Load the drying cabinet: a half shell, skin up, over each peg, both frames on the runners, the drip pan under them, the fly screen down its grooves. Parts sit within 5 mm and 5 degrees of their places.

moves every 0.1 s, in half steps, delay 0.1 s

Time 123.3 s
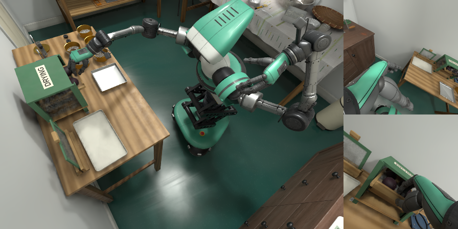C560 R396679412461588473428453450005t515535624i524554625m506554625r490543556l479538554e482671505 L575616364433564538530476592096t515512623i521394624m504394625r487393622l472396602e647654343

R555496538
R555496536
R555498536
R555498536
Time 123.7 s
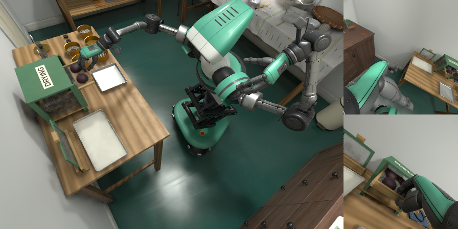C560 R408679420461588473428453450005t515535624i524554625m506554625r490543556l479538554e485672518 L575616364433564538530476592096t515512623i521394624m504394625r487393622l472396602e647654343

R555498538
R553496537
R555498536e529496552
R556498534
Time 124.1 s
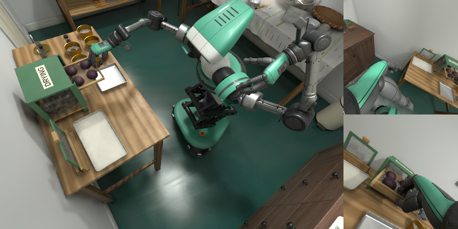C560 R419679428461588473428453450005t515535624i524554625m506554625r490543556l479538554e489673528 L575616364433564538530476592096t515512623i521394624m504394625r487393622l472396602e647654343

R558500528
R560508503
R564514473
R564516448
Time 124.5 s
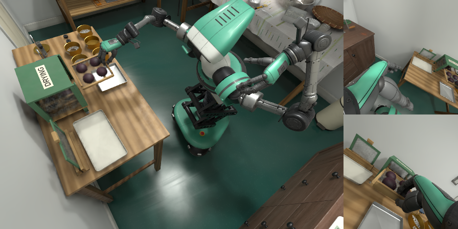C560 R429680430461588473428453450005t515535624i524555625m506554625r490543556l479538554e493673533 L575615364433564538530477592096t515512623i521394624m504394625r487393622l472396602e647654343

R563518439
R562518436
R562520436
R560520436500500500500
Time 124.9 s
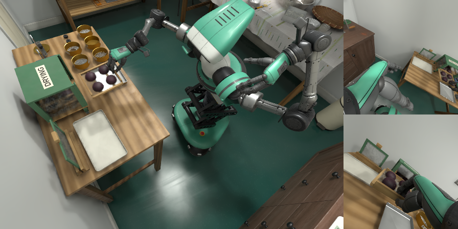C560 R442684419461588473428453450005t515535624i524555625m506554626r490543556l479538554e489673526 L575616364433564538530476592096t515512623i521394624m504394625r487393622l472396602e647654343

R560520436
R560520436e477492444
R562520436
R561518438500500500500
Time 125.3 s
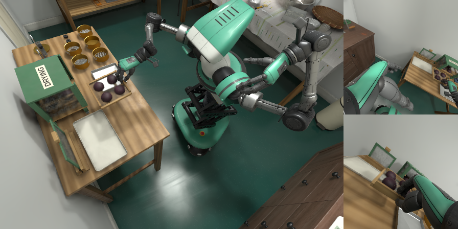C560 R454689406462589473427454450005t515535624i524555625m506554626r490543556l479538554e484672515 L575616364433564538530476592096t515512623i521394624m504394625r487393622l472396602e647654343

R561520438
R561520438
R562520436
R561518438
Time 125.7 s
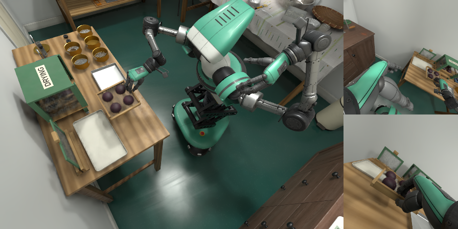C560 R467694392462589474427454450005t515535624i524555625m506554626r490543556l479538554e481672500 L575616364433564538530476592096t515512623i521394624m504394625r487393622l472396602e647654343

R559518438500500500500
R561520438
R562520436
R562520436
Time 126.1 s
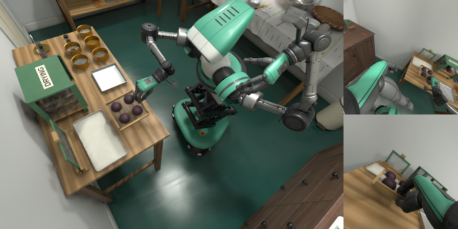C560 R478697382463589474427454449005t515535624i524555625m506554626r490543556l479538554e481673484 L575616364433564538530477592096t515512623i521394624m504394625r487393622l472396602e647654343

R559520438
R558520441
R554524447500498500500
R538530462e516494453
